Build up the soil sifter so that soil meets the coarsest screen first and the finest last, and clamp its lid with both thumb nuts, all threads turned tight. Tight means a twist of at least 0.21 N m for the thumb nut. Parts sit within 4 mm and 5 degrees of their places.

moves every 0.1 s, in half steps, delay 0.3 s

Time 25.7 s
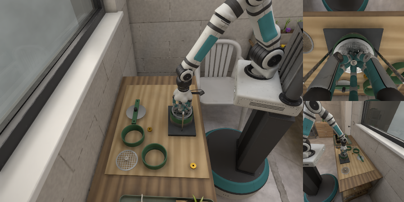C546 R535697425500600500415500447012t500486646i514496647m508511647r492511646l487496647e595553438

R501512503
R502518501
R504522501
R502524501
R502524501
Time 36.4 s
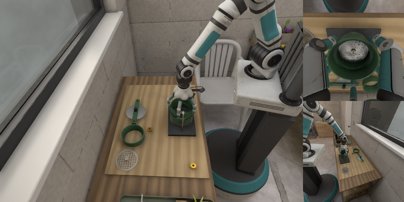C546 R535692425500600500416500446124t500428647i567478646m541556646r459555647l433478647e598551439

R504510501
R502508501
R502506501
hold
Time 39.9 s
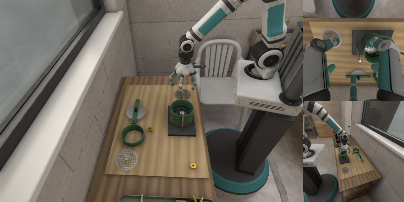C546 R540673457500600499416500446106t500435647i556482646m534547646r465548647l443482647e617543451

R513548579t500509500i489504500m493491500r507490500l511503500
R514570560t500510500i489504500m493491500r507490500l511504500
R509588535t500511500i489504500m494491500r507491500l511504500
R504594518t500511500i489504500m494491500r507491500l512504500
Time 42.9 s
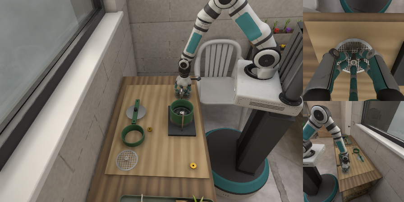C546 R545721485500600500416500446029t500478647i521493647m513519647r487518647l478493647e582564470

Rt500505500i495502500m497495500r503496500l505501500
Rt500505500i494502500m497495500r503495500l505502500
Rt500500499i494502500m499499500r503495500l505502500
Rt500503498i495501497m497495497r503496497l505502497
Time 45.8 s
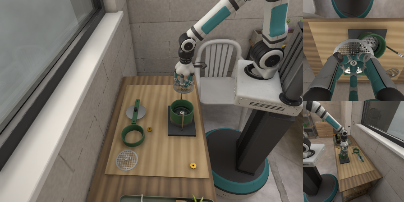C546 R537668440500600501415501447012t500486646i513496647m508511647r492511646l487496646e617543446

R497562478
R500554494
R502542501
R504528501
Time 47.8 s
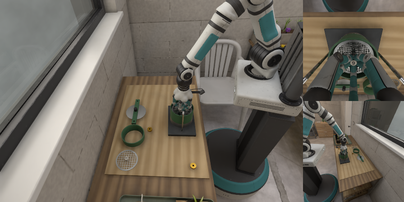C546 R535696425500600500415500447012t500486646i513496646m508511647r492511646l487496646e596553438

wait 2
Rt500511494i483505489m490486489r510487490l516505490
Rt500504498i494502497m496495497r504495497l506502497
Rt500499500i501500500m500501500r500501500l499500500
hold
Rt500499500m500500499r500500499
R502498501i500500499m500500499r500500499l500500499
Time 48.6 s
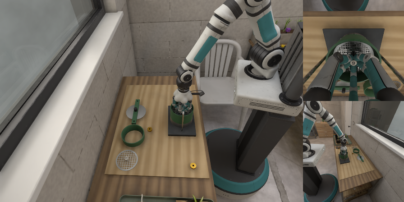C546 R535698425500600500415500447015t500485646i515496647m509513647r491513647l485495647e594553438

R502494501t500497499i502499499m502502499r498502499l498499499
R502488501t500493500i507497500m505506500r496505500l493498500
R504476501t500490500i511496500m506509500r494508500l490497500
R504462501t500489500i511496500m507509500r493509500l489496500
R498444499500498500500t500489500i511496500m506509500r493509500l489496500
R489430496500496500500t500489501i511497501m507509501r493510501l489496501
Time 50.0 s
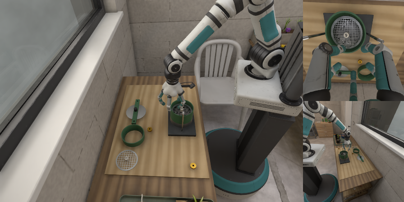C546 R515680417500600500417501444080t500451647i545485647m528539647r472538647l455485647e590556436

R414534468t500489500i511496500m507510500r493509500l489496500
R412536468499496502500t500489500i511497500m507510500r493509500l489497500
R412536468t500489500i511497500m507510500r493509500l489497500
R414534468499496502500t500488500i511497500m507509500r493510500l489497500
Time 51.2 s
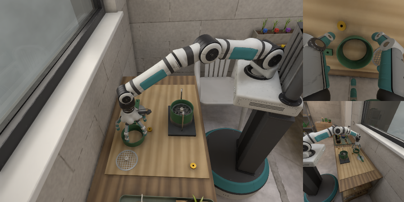C546 R463704398501600501421501438147t500418646i577475646m548565646r452566647l422475646e556609424

hold
R502510501
R502524501
R503536499
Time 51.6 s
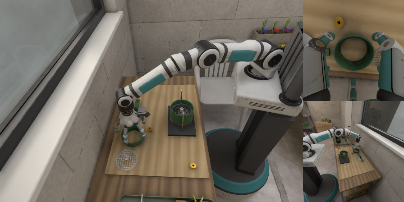C546 R463707398500600500421500438147t500418646i577475646m548566646r452566647l422475646e555610424

R503536499
R504528501
R503516503
hold
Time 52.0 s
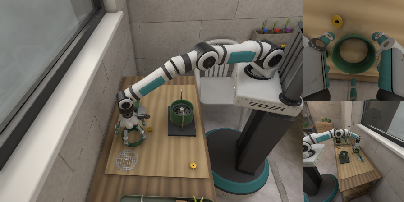C546 R463713397500600500421500438147t500418646i577475646m548566646r452566647l422475646e554615424

R504500501
hold
hold
Rt500504500i496501500m497496500r502498500l504501500
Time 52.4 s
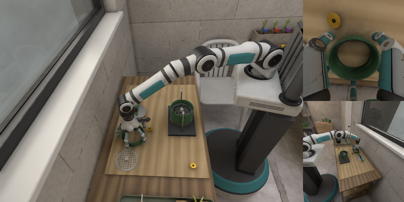C546 R463717397500600500421500438147t500418646i577475646m548566646r452566647l422475646e554616424

Rt500506500i494502500m497495500r503496500l505502500
Rm497495500l505502500
Rt500503500i494502500m497495500r502497500l505502500
Ri494502500m496495500r502497499l505502500
Rt500502500i494502500m496495500r502497500l505502500
Rt500503500i494502500m496495500r503496500l505501500
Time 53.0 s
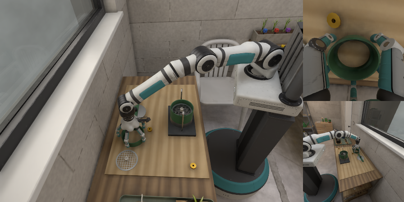C546 R463717397500600500421500438137t500424646i572477646m545561646r455562647l427477646e554616424

Rt500503500i499500500m499499500r503496500l501500500
Rt500504500r503496500
Rt500502501i494502501m497495501l506502501
Rt500508501i483506501m490486501r508489501l516505501
Rt500516500i474509499m484478499r514480500l525508500
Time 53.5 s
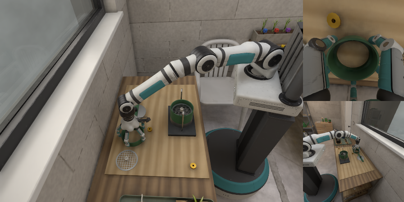C546 R463717397500600500421500438127t500427647i567478646m541557646r458558646l431478646e554616424

R504490501t500518500i472510498m483476498r517477499l529509499
R504476501
R508456503
R517438506
R535428514500502500500l528510499
R556424521500504500500
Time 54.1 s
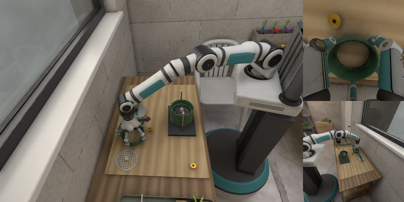C546 R463714397500600500421500438125t500429647i566478646m540556646r458557647l432478646e555612424

R573428527
R583436530500502500500
R586446533500504500500
R588450534
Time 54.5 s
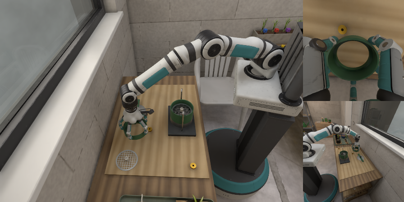C546 R472699401499600500420500440125t500429647i566478646m540556646r458557647l432478646e563589427

R590452535499502497500
R590454533499504497500
R590454533501504498500
R590452533
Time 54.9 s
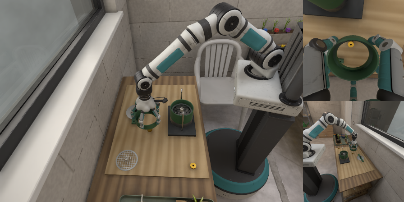C546 R490687408499600500419499441125t500429647i566478646m540556646r458557647l432478646e576568431

R590454535501502498500
R591456535501504498500
R592462533
R594474534501502498500
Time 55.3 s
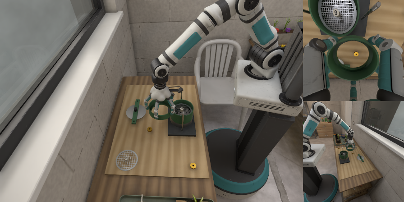C546 R509678415499600500418499443125t500429647i566478646m540556646r458557647l432478646e593554437

R580498532501502498500
R557528524501504498500
R533544513
R515544505
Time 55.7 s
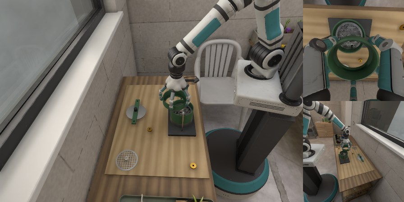C546 R529672423499600500417499445125t500429647i566478646m540556646r458557647l432478646e609546441

R504534501
R502522501
R502512501
Ri473510498m484476498r517479499
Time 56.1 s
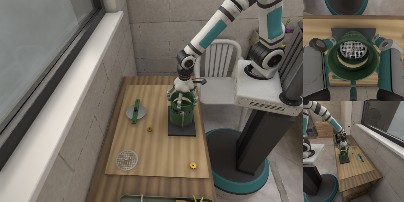C546 R535681425500600500416500446125t500429647i566478646m540556646r458557647l432478646e606547441

hold
hold
R504498499
R504502499
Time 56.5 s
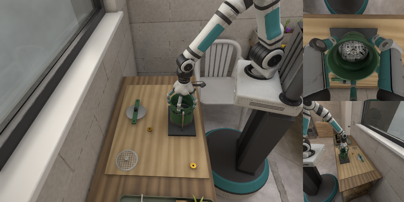C546 R535683425500600500416500446125t500429647i566478646m541556646r459557647l432478646e605548440

R503508499
R502514501
R502514501
R504510501
R504508501
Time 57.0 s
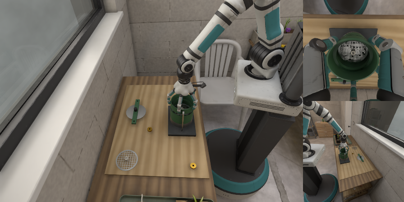C546 R535685424500600500416500446125t500429647i566478646m541556646r459557647l432478646e603548440

R502506501
hold
hold
hold
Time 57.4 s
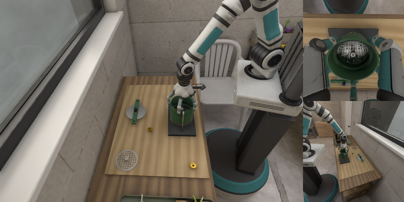C546 R535688424500600500416500446125t500429647i566478646m541556646r459557647l432478646e602549440

Rt500509501i486506501m492488501r509489501l514505501
Rt500499500i500500501m500500501r500500501l500500501
Ri501500500m500501500r500501500l499500500
R503498503
Rt500499500m500500499r499500500l499500500
Ri501500500r499500500
R502494501t500495500i505498500m503503500r497503500l496498500
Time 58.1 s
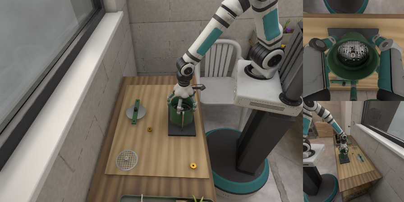C546 R535688425500600500416500446129t500427647i568478647m542558646r457559647l430478647e602549440

R502490501t500493500i510497500m506508501r496506500l493498500
R502482501t500492500i510497500m507509501r495507500l492497500
R504474501i506498500m504505500l495498500
R504470501
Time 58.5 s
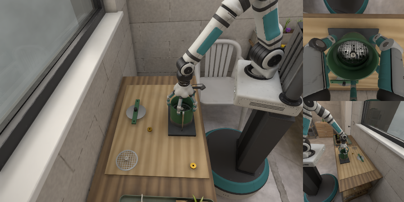C546 R535687425500600500416500446138t500423647i573476647m545562646r455562647l426476647e602549440

R502470501
R502480501l501500500
hold
hold
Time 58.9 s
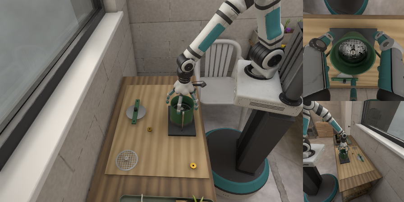C546 R535681425500600500416500446149t500417647i579474647m549567646r451567647l421474647e606547441

hold
hold
R502480501t500502500i498501500m499498500r501499500l502501500
R502462501t500505500i495502500m497495500r503496500l505502500
R504454501t500508500i492503500m495493500r505493500l508503500
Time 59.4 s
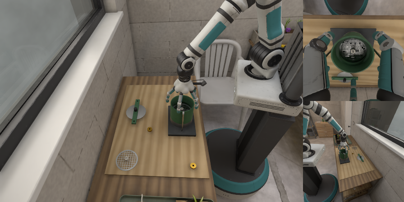C546 R535680424500600500416500446149t500417647i579474647m549567646r451567647l422474647e607547441

R503452503t500510500i491503500m494492500r506492500l509503500
R501458503t500508500i490503500m493491500r506492500l510503500
R502468501t500506500i489503500m493491500r507491500l510503500
R502482501t500505500i489504500m493491500r507491500l511503500
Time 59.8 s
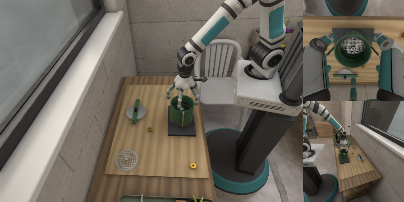C546 R535672425500600500416500446133t500426647i571477647m544560646r456560647l430477647e613545442

Rt500506500i489504500m493491500r507491500l511504500
Rt500507500i489504500m493491500r507491500l511504500
Rt500508500i489503500m493491500r507491500l511504500
Rt500508500i489503500m493491500r507490500l511504500
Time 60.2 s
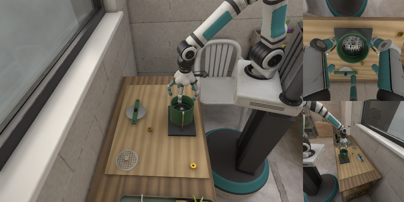C546 R535667425500600500416500446109t500434647i558481647m535549646r464549647l442481647e615544443

Rt500508500i489504500m493490500r507490500l511504500 B499504501
Rt500509500i489504500m493490500r507490500l511504500 B497511502
Rt500510500i489504500m493490500r507490500l511503500 B495520503
Rt500511500i489504500m493491500r507491500l511503500 B493529505
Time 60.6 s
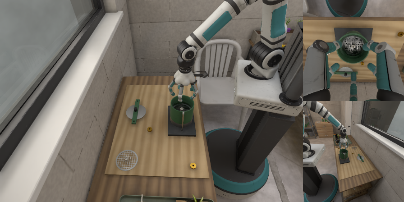C546 R535667424500600500416500446084t500443647i545485647m527538647r472538647l455486647e615544442

Rt500511500i489504500m493491500r507491500l511503500 B491537507
Rt500511500i489504500m493491500r507491500l512504500 B489543508
Rt500511500i495501500m497496500r503495500l505502500 B488547509
Rt500511500i495501500m497496500r503495500l505502500 B487549509
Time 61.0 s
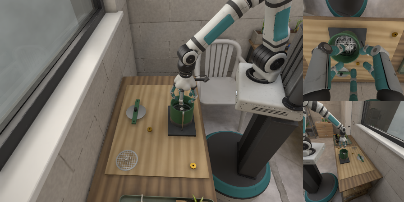C546 R534667411500600500417500445057t500457647i532490647m519527647r481527647l468490647e614544429

Rt500511500 B487549509
Rt500506500i497501500m499498500 B488548509
Rt500502499i498501499m499498499r501498499l502501499 B489545508
Rt500502500i499500500m500499500r500500499l500500499 B490539507
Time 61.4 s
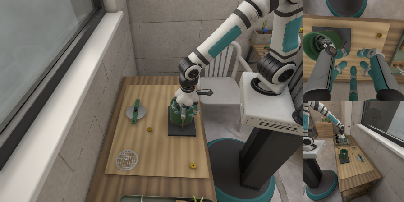C546 R533668385500600500418500443038t500471647i525492647m515521647r485521647l475492647e612544407

B492532506
Rt500502500 B494524505
Rl500500501 B496516503
hold
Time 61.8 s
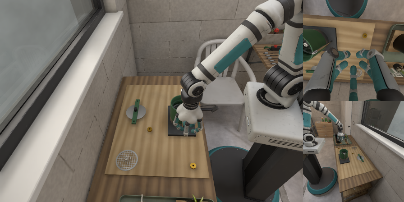C546 R533667364500600500419500441034t500474647i524492647m514520647r486520646l477493646e612544388

hold
hold
hold
hold
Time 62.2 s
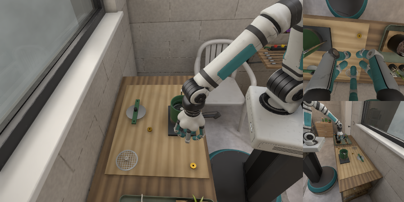C546 R533667360500600500420500440033t500475647i524492647m514520647r485520646l476493647e612544384

hold
hold
hold
R480510504
